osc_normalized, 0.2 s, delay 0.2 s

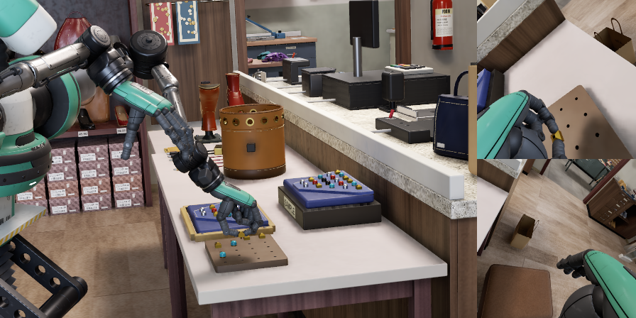R 409 -126 327, 0 0 -100, 100 0 0, 96, tips 15 -12 123, 21 106 124, 4 106 125, -13 107 122, -28 104 102. L 494 231 56, 0 -1 -100, -95 -32 1, 3, tips 18 -33 106, 18 -58 108, 7 -44 65, -10 -40 58, -21 -40 52. Camera 790 -1491 590, -16 97 -20, 99 16 -6

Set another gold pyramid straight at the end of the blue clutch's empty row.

[0.000, 0.000, 0.000, 0.000, 0.000, 0.000, -1.00, 0.000, 0.000, 0.000, 0.000, 0.000, 0.000, 0.000, 0.000, 0.000, 0.000, 0.000, 0.000, 0.000, 0.000, 0.000, -0.046, 0.283, -0.001, 0.000, 0.000, 0.000, 1.00, 0.000, 0.000, 0.000, 0.000, 0.000, 0.000, 0.000, -0.006, -0.003, 0.000, 0.000, 0.000, -0.002, -0.006, -0.004]
